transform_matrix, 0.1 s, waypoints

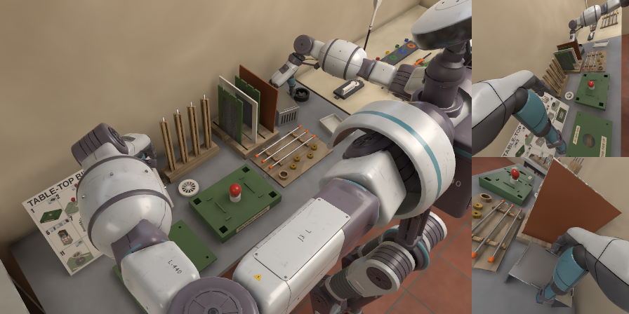R 720 -288 62, -1 0 -100, 27 96 0, 95, tips 21 -3 154, 30 112 155, 6 112 154. L 458 519 427, 0 0 -100, -71 71 0, 119, tips 22 14 152, 30 -130 154, 6 -130 154. Base. Camera -192 769 1241, 50 -43 -75, -66 -75 0
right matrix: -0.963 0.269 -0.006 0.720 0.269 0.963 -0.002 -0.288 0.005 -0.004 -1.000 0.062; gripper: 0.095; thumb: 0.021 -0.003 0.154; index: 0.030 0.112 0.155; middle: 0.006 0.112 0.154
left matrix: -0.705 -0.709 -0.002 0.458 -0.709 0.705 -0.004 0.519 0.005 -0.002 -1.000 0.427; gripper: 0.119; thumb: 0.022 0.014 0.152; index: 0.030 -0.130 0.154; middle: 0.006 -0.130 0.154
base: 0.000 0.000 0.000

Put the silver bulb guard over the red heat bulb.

right matrix: -0.962 0.274 -0.013 0.720 0.274 0.962 -0.005 -0.288 0.011 -0.008 -1.000 0.077; gripper: 0.080; thumb: 0.022 0.013 0.155; index: 0.030 0.101 0.155; middle: 0.006 0.107 0.154
left matrix: -0.703 -0.711 -0.001 0.458 -0.711 0.703 -0.004 0.518 0.004 -0.002 -1.000 0.428
